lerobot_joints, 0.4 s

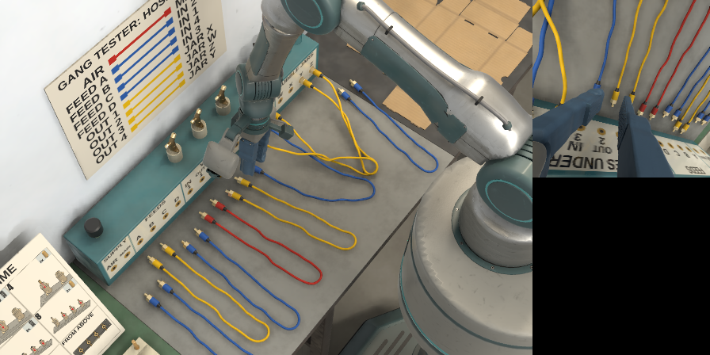R joints 0 67 96 36 24 -44, 561 55 75, -4 24 -97, -17 96 24, 28. Torso joints 414. Camera -46 659 1502, 34 -37 -87, -77 -64 -3
{"j1.pos": 0.4, "j2.pos": 66.8, "j3.pos": 96.0, "j4.pos": 36.0, "j5.pos": 23.7, "j6.pos": -44.3, "grip.pos": 32, "t1.pos": 414.1}

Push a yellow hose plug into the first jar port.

{"j1.pos": -0.3, "j2.pos": 70.1, "j3.pos": 93.9, "j4.pos": 37.9, "j5.pos": 22.7, "j6.pos": -45.7, "grip.pos": 22, "t1.pos": 414.1}
